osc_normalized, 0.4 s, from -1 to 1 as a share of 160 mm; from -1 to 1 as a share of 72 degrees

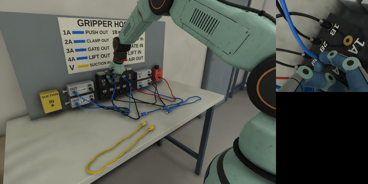R 721 -35 136, 44 1 -90, 90 0 44, 15, tips 0 28 100, 10 -2 145, -8 -2 145. Base. Camera -42 385 413, 72 -58 -37, -63 -78 -1

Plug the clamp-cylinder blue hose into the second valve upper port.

[0.011, 0.013, 0.011, 0.003, -0.003, 0.000, 0.76, 0.000, 0.001, 0.012, 0.000, 0.000, 0.000, 0.000, 0.000, 0.000, 0.000, 0.000, 0.000]
